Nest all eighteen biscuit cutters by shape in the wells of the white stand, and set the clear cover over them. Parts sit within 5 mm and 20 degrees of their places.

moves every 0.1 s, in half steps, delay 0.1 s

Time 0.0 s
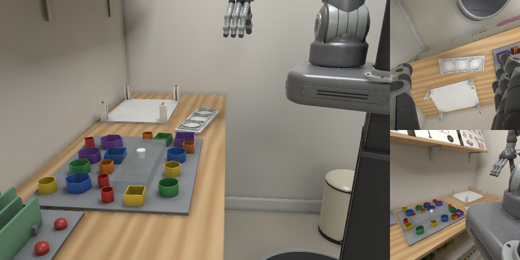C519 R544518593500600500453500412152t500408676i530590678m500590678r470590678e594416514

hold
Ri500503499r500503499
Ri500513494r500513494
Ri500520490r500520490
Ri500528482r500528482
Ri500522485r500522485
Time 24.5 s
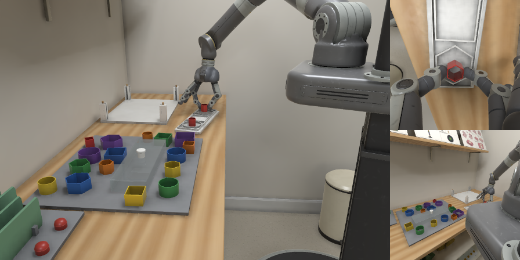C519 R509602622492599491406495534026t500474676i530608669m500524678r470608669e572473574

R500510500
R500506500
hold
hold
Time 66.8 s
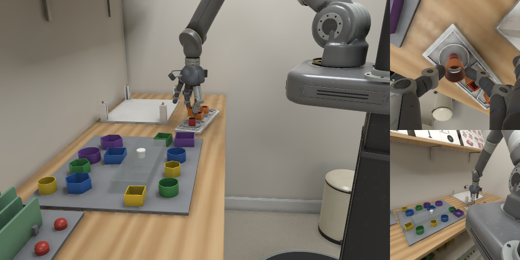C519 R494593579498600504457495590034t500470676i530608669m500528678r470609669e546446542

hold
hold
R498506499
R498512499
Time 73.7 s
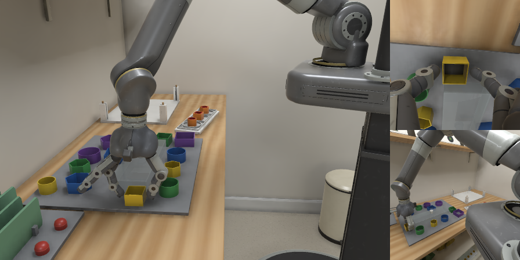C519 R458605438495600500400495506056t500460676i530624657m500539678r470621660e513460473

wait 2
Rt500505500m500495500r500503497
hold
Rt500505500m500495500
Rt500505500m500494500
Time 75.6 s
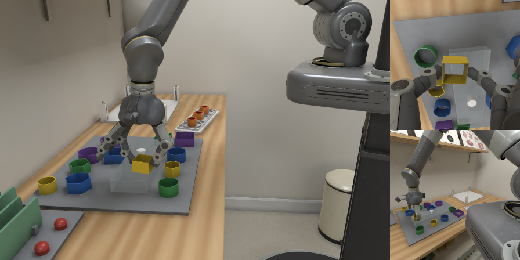C519 R463589458495600502405495531042t500466676i530608669m500531678r470612667e524444484

R528500605500534500500e521478544
R529500604501532498500
R529500604501532498500
R528498605500534500500
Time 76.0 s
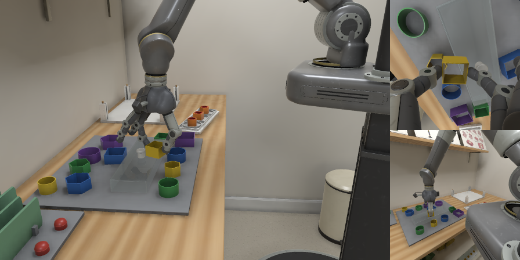C519 R469589481496600503416495554042t500466676i530608669m500531678r470612667e528440494

R528500605500534500500
R529500604501534498500
R528500605501534498500
R529500604500534500500
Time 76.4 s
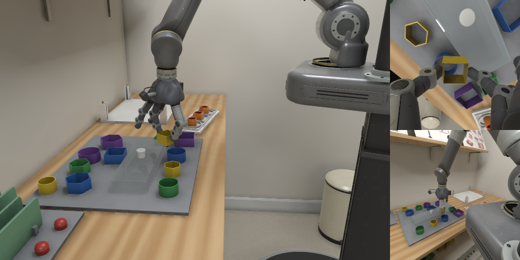C519 R475589504497600504433495574042t500466676i530608669m500531678r470612667e532437503

R528500605502532501500
R528500605503532499500
R529500604500534500500
R529498604500534500500
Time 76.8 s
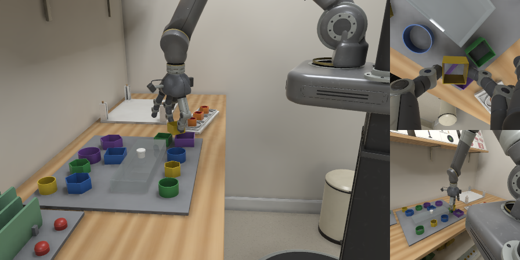C519 R481589524498600505451495587042t500466676i530608669m500531678r470612667e535437510

R528498605500532500500e517504551
R528500605500532500500e517508551
R528502605500534500500e514510545
R529500604502534501500e514512542
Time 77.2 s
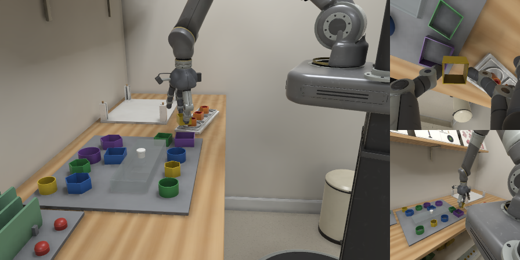C519 R488589551499600504478495597042t500466676i530608669m500531678r470612667e539439523

R528498605503534499500
R528498605501534498500
R528500605500532500500
R527500603502532501500
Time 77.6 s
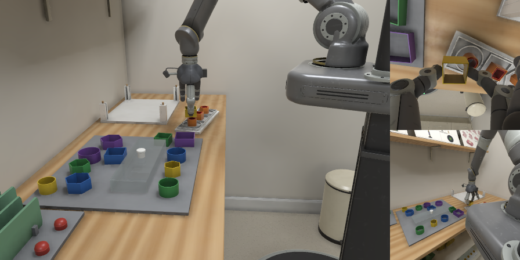C519 R494589574501600505503495600042t500466676i530608669m500531678r470612667e542442533

R529502604502534501500
R524504596502530501500
R521508582502526501500
R516512560502520501500
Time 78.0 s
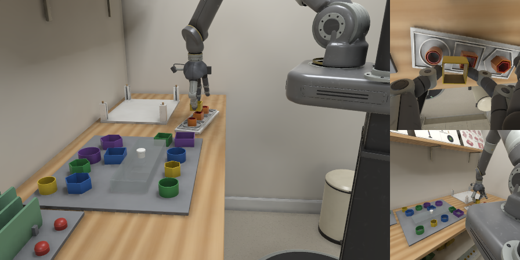C519 R500590595501600505527495596042t500466676i530608669m500531678r470613667e543448541

R510518533500514500500
R506516513500508500500
R501508506
hold
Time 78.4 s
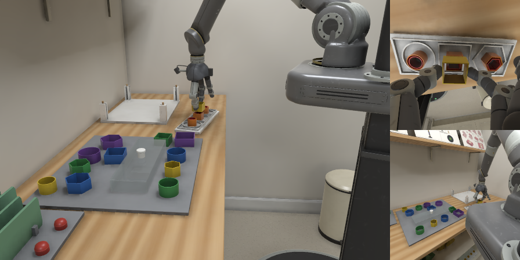C519 R501593600502600505533495594042t500466676i530608669m500531678r470613667e543451544

hold
R500506500502500501500
R500512500
R500516500
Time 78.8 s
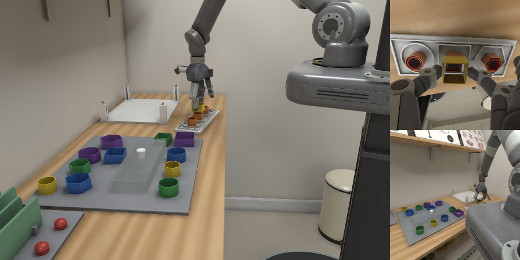C519 R501595600501600506533494594042t500466676i530608669m500531678r470613667e542452544

R498520499
R498524499
R500526500
R500524500
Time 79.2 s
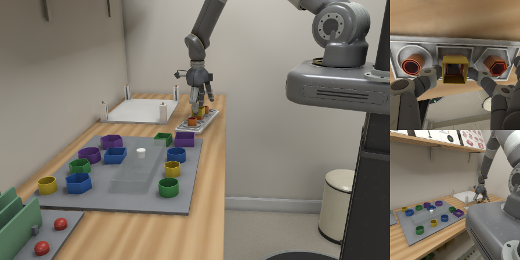C519 R501600599501600506533494594042t500466676i530608669m500531678r470613667e541455546

R500522500
R500516500
R500510500
R500504500
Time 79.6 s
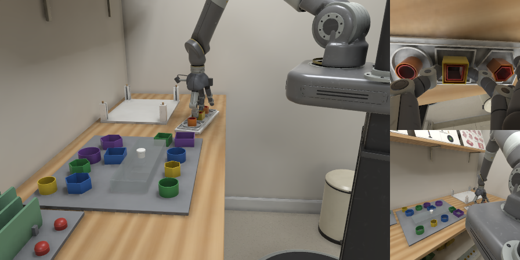C519 R501603599501600506533494594042t500466676i530608669m500531678r470613667e540457547

hold
R500500500
hold
Rt500504499m500496499r500502498
Rt500501500m500498500r500501499
Rt500499500m500501500r500501500
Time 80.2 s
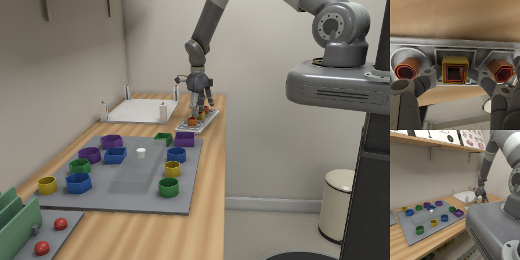C519 R501604599501600506533494594042t500466676i530608669m500532678r470611668e540457547

Rt500498500m500502500
Rt500496500m500503500
Rt500495500m500504500r500501499
Rt500495500i500508495m500505500r500507495
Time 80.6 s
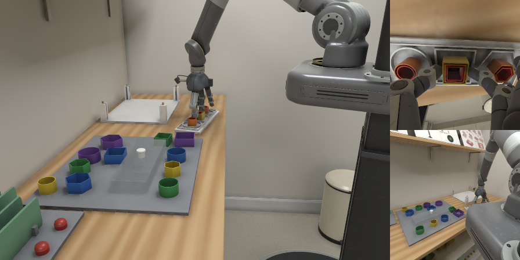C519 R501604599501600506533494594047t500463676i530608669m500534678r470612667e540457547

Ri500511492r500509493
Ri500512492r500510492
Ri500509493r500506495
R500496500i500506495
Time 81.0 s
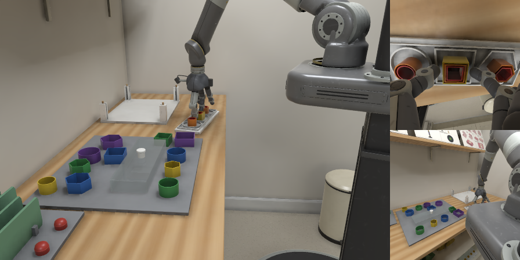C519 R501604599501600506533494594055t500460676i530618662m500538678r470619662e540457547

R500482500r500503497
R498464496i500502498
R485454479e510468480
R470456457r500501499
